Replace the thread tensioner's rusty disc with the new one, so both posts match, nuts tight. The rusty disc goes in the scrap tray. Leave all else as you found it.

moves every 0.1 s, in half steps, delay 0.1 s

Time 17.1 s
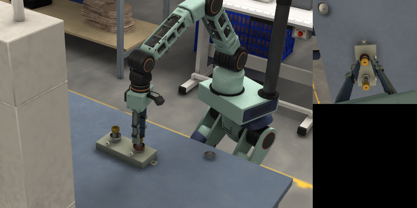C530 R494742616500600500454500411037e548640677

R500500500499612499500
R500500500499610499500
R500500500500610500500
R501500499500614500500
R500500500499606499500
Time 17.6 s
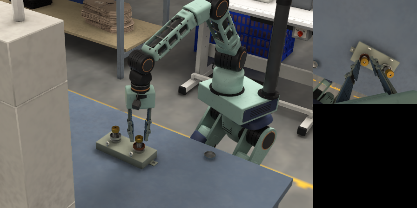C530 R494742616500600500400500495037e553640673

R500500500499594499500
R500500500500584500500
R500500500500564500500e519506482
R500500500500530500500
hold
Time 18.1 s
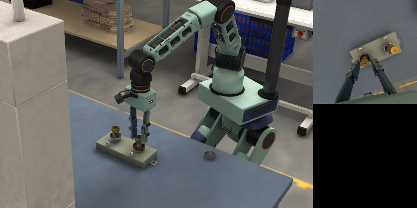C530 R494742616500600500429500570038e558642668

R500500500500500500500
R500500500500500500479
hold
hold
hold
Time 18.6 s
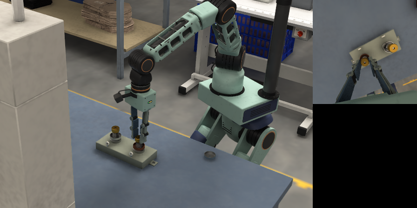C530 R494742616500600500431500573029e559642668

hold
hold
hold
hold
R500500500500454500500
R500500500501406501500
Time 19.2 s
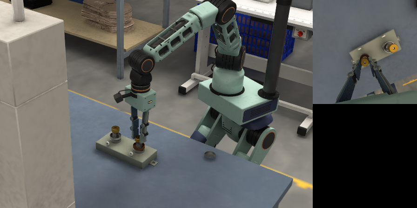C530 R494742616500600500429500570028e559642668

R500500500501388501500
R500498500501390501500
R500498500501390501500
R500498500500386503500
R500498500500388503500
